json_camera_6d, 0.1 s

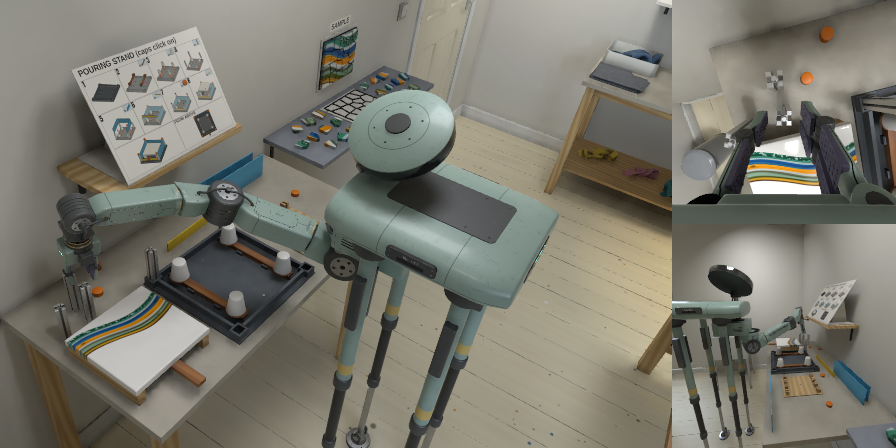R -651 128 1492, -28 62 73, 73 -36 58, 42. Base. Camera 2085, 11 -78 -62
{"arm": {"position": [-0.651, 0.128, 1.492], "rotation": [-0.628, -0.694, 0.351, 0.728, -0.364, 0.581], "gripper": 0.042}, "base": [0.000, 0.000, 0.000]}

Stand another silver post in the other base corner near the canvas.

{"arm": {"position": [-0.653, 0.131, 1.495], "rotation": [-0.620, -0.701, 0.353, 0.732, -0.355, 0.581], "gripper": 0.042}, "base": [0.000, 0.000, 0.000]}
